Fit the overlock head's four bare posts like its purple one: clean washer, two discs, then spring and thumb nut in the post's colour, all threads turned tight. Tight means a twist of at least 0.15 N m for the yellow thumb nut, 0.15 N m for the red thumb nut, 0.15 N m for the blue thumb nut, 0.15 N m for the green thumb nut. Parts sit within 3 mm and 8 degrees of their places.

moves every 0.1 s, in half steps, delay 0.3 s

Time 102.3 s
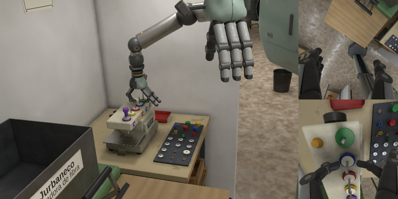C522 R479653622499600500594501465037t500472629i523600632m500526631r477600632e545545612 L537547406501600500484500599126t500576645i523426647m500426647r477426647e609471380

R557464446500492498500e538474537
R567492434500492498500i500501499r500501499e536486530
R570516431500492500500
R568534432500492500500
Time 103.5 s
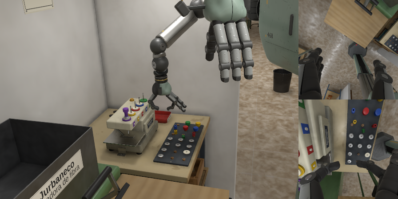C522 R511658589500600500598500481037t500472629i523603629m500526631r477603629e559544624 L537547406501600500484500599126t500576645i523426647m500426647r477426647e609471380

R558562442500490500500
R557562446500490500500
R548564454500492500500
R532560467498492500500
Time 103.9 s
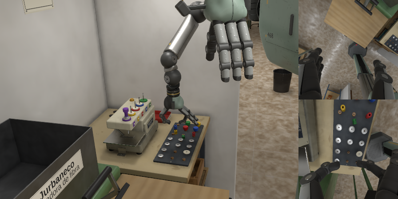C522 R524671576500600500599500488037t500472629i523603629m500526631r477603629e555550620 L537547406501600500484500599126t500576645i523426647m500426647r477426647e609471380

R519552482498490500500
R509536494500490502500
R504524499500492502500e489510486
R502514500
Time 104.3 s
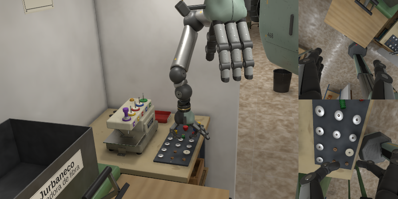C522 R532685568500600500600500495037t500472629i523603629m500526631r477603629e551559614 L537547405501600500484500599126t500576645i523426647m500426647r477426647e609471380

R500506500
hold
hold
hold
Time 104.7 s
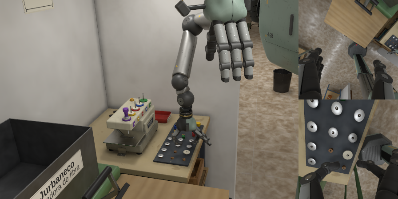C522 R532690567499600500600501499037t500472629i523603629m500526631r477603629e549560612 L537547406501600500484500599126t500576645i523426647m500426647r477426647e609471380

hold
hold
R500500502
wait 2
R502498500
hold
R502504500
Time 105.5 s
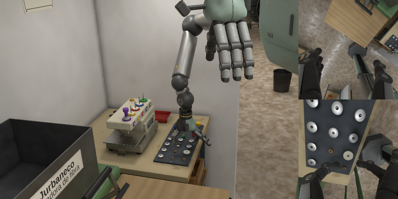C522 R532691567499600500600501499037t500472629i523603629m500526631r477603629e549560612 L537547406501600500484500599126t500576645i523426647m500426647r477426647e609471380

R502516500
R504528499
R504532499
R504528499
R504522497
R502514500t500503500m500497500
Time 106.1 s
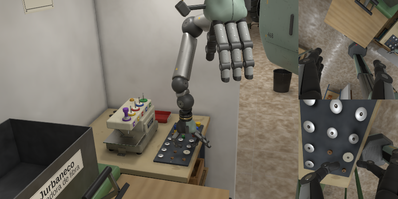C522 R532695567499600500600501499037t500472629i523603629m500526631r477603629e549564610 L537547406501600500484500599126t500576645i523426647m500426647r477426647e609471380

R502508500t500505500m500495500
R502506500m500495500
Rt500504500m500495500
Rt500503500m500495500
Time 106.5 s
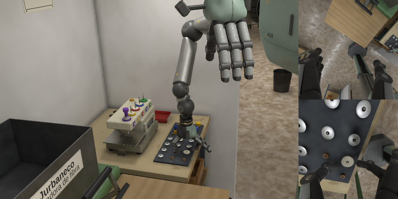C522 R533700567499600500600501499035t500473629i523603629m500525631r477603629e548566608 L537547406501600500484500599126t500576645i523426647m500426647r477426647e609471380

Rm500495500
Rt500503500m500495500
Rt500500499i500499501m500497499r500499501
Rt500501498i500496504m500495497r500496504
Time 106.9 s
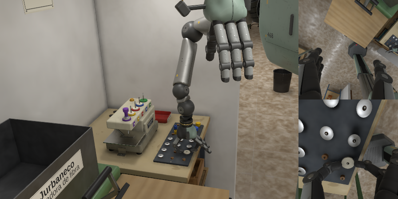C522 R533700567499600500600501499025t500477629i523603629m500519631r477603629e548567608 L537547406501600500484500599126t500576645i523426647m500426647r477426647e609471380

Ri500494505r500494505
Rt500504499i500494505m500494498r500494505
Rt500505498i500495504r500495504
Ri500494505m500494498r500494505
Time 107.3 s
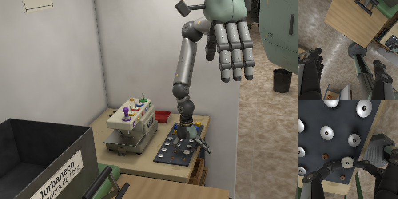C522 R532700567499600500600501499023t500477629i523600632m500518630r477600632e548567608 L537547406501600500484500599126t500576645i523426647m500426647r477426647e609471380

R502496500i500493505r500493505
R502492500t500504499i500493505r500493505
R500486500i500496503m500494498r500496503
R502480502i500497502m500495498r500497502
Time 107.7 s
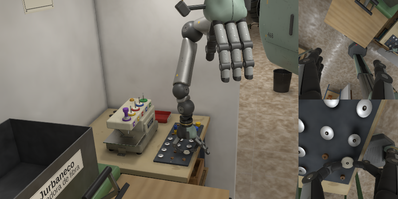C522 R533700567499600500600501499023t500477629i523593637m500518631r477593637e548566608 L537547406501600500484500599126t500576645i523426647m500426647r477426647e609471380

R502468502500504500500i500499501r500499501
R499458504500508500500t500503499i500501499r500501499
R487442519500508500500
R477430537500508500500i500503498r500503498
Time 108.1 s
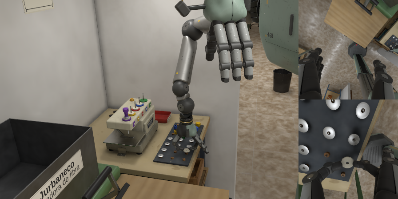C522 R533696567499600500600501498023t500477629i523589640m500518631r477589640e549564610 L537547406501600500484500599126t500576645i523426647m500426647r477426647e609471380

R465428550500508500500t500503498m500496498e521450535
R460434559500508500500e520454529
R457434561500508500500
R459436561502508498500
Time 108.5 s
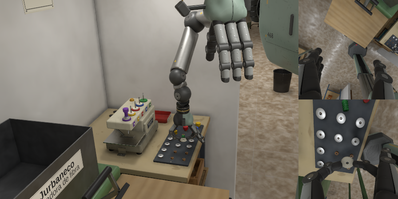C522 R528682574499600500600501492023t500477629i523590640m500518631r477590640e554554618 L537547406501600500484500599126t500576645i523426647m500426647r477426647e609471380

R457434561502508498500
R457434561500508500500
R457434561500508500500
R457434561500508500500
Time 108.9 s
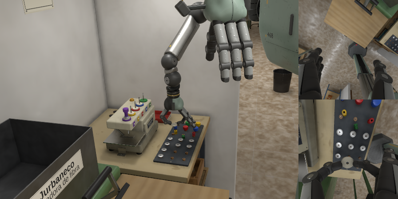C522 R518668588500600500599500486023t500477629i523592638m500518631r477592638e560546624 L537547406501600500484500599126t500576645i523426647m500426647r477426647e609471380

R459436561502508500500
R457436561502510500500
R455438562500510500500
R453444564500508500500i500501499r500501499
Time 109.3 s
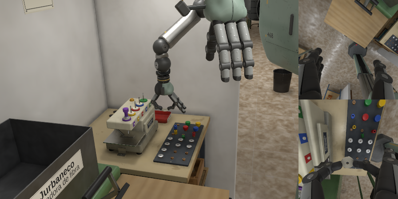C522 R509654602500600500598500480023t500477629i523592638m500518631r477592638e564541628 L537547406501600500484500599126t500576645i523426647m500426647r477426647e609471380

R452452568502508500500
R449460571502508502500e468484484
R447472575502508502500
R447484573500508500500
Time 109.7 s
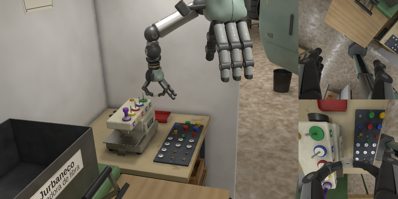C522 R498642616500600499596500473023t500477629i523591638m500518631r477591638e563538627 L537547406501600500484500599126t500576645i523426647m500426647r477426647e609471380

R459494559500508500500
R473498538502508502500
R486498523
R494498511
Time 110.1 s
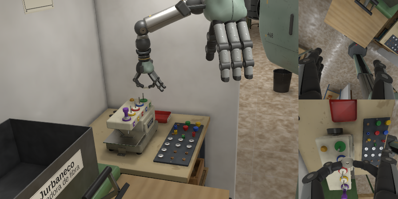C522 R487638632500600499595500467023t500477629i523590639m500518631r477590639e554537621 L537547406501600500484500599126t500576645i523426647m500426647r477426647e609471380

R499498506
hold
hold
hold
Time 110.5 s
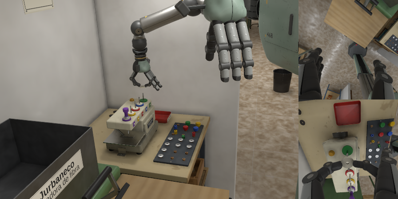C522 R484638636499600500594501465023t500477629i523590639m500518631r477590639e551538619 L537547406501600500484500599126t500576645i523426647m500426647r477426647e609471380

hold
R504496497
R505496495
hold
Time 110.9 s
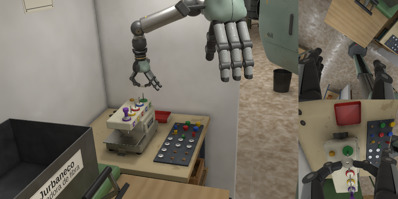C522 R484638636499600500594501465023t500477629i523590639m500518631r477590639e551538619 L537547406501600500484500599126t500576645i523426647m500426647r477426647e609471380

hold
hold
hold
hold
hold
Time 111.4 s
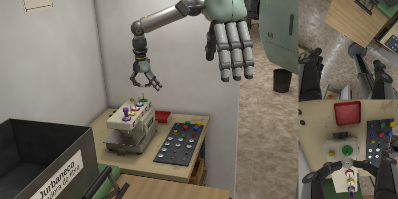C522 R484638635499600500594501465023t500477629i523590639m500518631r477590639e552538619 L537547406501600500484500599126t500576645i523426647m500426647r477426647e609471380

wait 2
R502508498
R502520498
R502526498
R500526498
R502520498
R504514497
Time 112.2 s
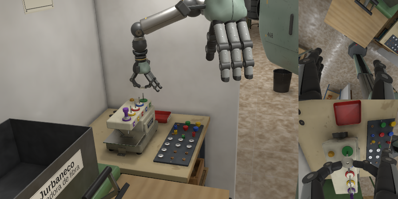C522 R484642635499600500594501465023t500477629i523590639m500518631r477590639e551540618 L537547406501600500484500599126t500576645i523426647m500426647r477426647e609471380

R504508497
R504508497
R504512497
R502518498
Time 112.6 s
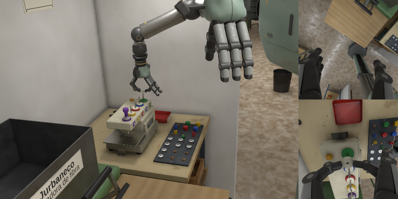C522 R484646635499600500594501465023t500477629i523590639m500518631r477590639e550542617 L537547406501600500484500599126t500576645i523426647m500426647r477426647e609471380

R502522498
R504526499
R504524499
R504520497t500502499i500503498m500496498r500503498
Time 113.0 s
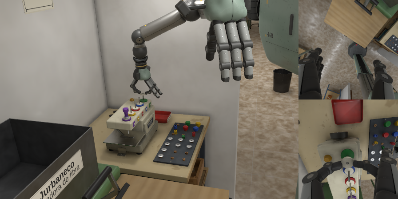C522 R484650635499600500594501465023t500477629i523590639m500518631r477590639e548545615 L537547406501600500484500599126t500576645i523426647m500426647r477426647e609471380

R504512497t500501500i500501499m500499500r500501499
R504506497t500499500i500501500m500501500r500501500
R502502498i500499501r500499501
R502500500t500498500m500502500
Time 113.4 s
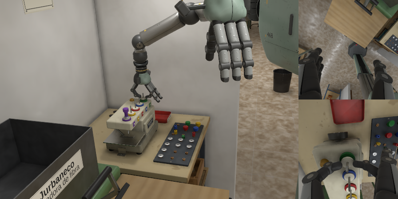C522 R484655635499600500594501465023t500477629i523590639m500518631r477590639e547548614 L537547406501600500484500599126t500576645i523426647m500426647r477426647e609471380

Rt500496500i500504497m500505500r500504497
R504498497t500494500i500507494m500508500r500507494
Rt500496500
Ri500508494r500508494
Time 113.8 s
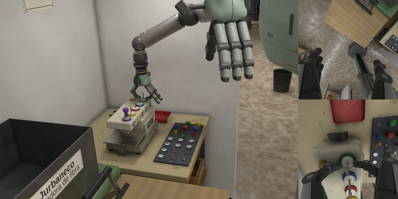C522 R484656635499600500594501465025t500476629i523590639m500519631r477590639e547548613 L537547406501600500484500599126t500576645i523426647m500426647r477426647e609471380

Ri500507494r500507494
R504488499t500503500m500498500
R504474499i500503497m500497500r500503497
R502452498
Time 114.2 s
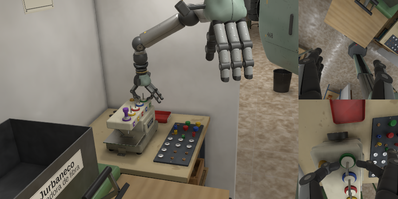C522 R484657635499600500594501465036t500472629i523598633m500526631r477598633e547548613 L537547406501600500484500599126t500576645i523426647m500426647r477426647e609471380

R504432497
R508428480500498500500
R517442450500492498500
R522464422500488498500
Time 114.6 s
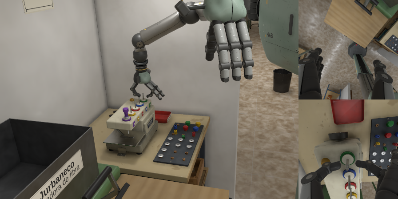C522 R484650635499600500594501465031t500474629i523602629m500524631r477602629e550543617 L537547406501600500484500599126t500576645i523426647m500426647r477426647e609471380

R524484406500486500500e517482513
R525502399500486500500
R525514399500486500500
R526526405500486500500
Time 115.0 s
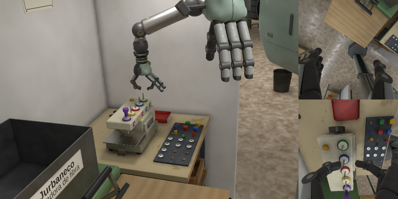C522 R487639623500600500596500471031t500475629i523602629m500523631r477602629e555537622 L537547406501600500484500599126t500576645i523426647m500426647r477426647e609471380

R525540410498486500500
R522552416498486500500
R523560420498486498500
R520564427500486500500
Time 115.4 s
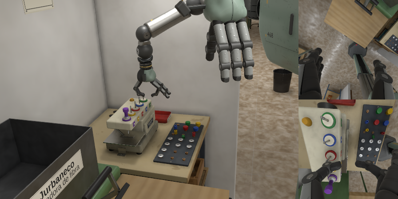C522 R492644602499600501598501482031t500475629i523602629m500523631r477602629e554539621 L537547406501600500484500599126t500576645i523426647m500426647r477426647e608471380

R521570429500486500500e462528463
R519570431498488500500
R519570429498486500500
R520572433500486500500
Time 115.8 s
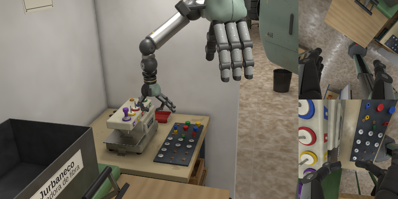C522 R496658585500600500600500492031t500475629i523602629m500523631r477602629e548545615 L537547406501600500484500599126t500576645i523426647m500426647r477426647e609471380

R520576435500486500500
R516572448500486502500
R512568465500486502500
R507552482498488500500
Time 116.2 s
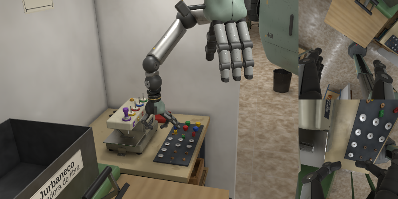C522 R500674570500600500600500503031t500475629i523602629m500523631r477602629e541554605 L537547406501600500484500599126t500576645i523426647m500426647r477426647e609471380

R505536493498486500500
R502520500500488502500
R502512500
R502506500
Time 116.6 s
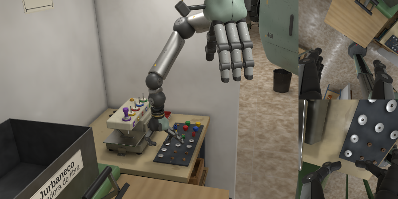C522 R501688564500600500599500513031t500475629i523602629m500523631r477602629e538562598 L537547405501600500484500599126t500576645i523426647m500426647r477426647e609471380

hold
hold
hold
hold
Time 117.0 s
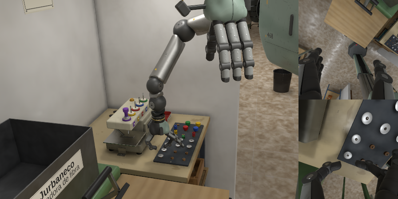C522 R501691563499600500599501517031t500475629i523602629m500523631r477602629e538563597 L537547405501600500484500599126t500576645i523426647m500426647r477426647e609471380

R500498502
R501498504
hold
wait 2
R502512500
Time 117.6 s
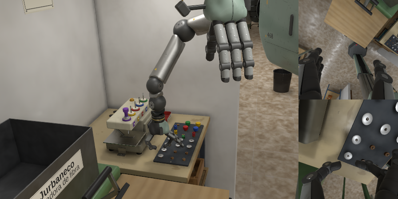C522 R501690564499600500599501517031t500475629i523602629m500523631r477602629e538563597 L537547406501600500484500599126t500576645i523426647m500426647r477426647e609471380

R502526500
R504530499
R504528499
R504524499
R504518499m500498500
